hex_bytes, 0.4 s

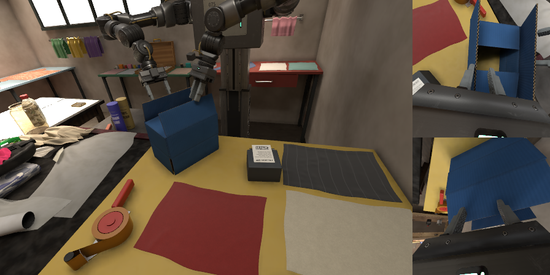R -221 294 804, 31 82 -48, 84 0 54, 70. L -69 280 736, -42 87 -27, -54 1 84, 31. Base. Camera 1366, -4 54 84, 100 8 0

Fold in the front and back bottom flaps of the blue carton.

77880090E8008008005DA7D58C684E800800800B9F800800800
